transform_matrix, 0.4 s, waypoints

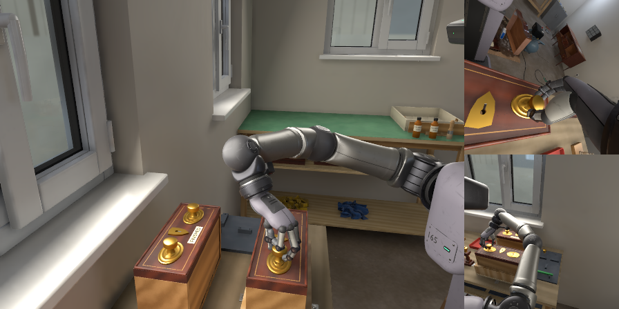R 497 23 202, 0 -1 -100, -57 82 -1, 27, tips 13 20 105, 20 59 106, 6 60 105, -8 34 55. Base. Camera 676 578 603, -14 -93 -34, -99 15 0
matrix: -0.819 -0.574 0.003 0.497 -0.574 0.819 -0.005 0.023 0.000 -0.006 -1.000 0.202; gripper: 0.027; thumb: 0.013 0.020 0.105; index: 0.020 0.059 0.106; middle: 0.006 0.060 0.105; ring: -0.008 0.034 0.055
base: 0.000 0.000 0.000

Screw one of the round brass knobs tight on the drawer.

matrix: -0.596 -0.803 -0.001 0.496 -0.803 0.596 0.006 0.023 -0.004 0.004 -1.000 0.202; gripper: 0.008; thumb: 0.015 0.049 0.094; index: 0.018 0.045 0.101; middle: 0.005 0.046 0.100; ring: -0.008 0.034 0.052
